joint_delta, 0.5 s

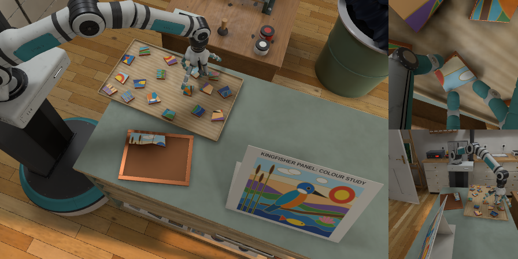R joints -39 65 53 0 62 -115, 611 454 30, 0 0 -100, -90 44 0, 50, tips 0 -33 147, 112 -36 129, 21 30 147, -18 25 147, -112 -36 129. Torso joints 683. Base. Camera 847 -332 1113, -12 42 -90, 94 35 4

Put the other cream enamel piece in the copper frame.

R500500500500500500471t500514500i500500500m495491499r506492500 B500500500
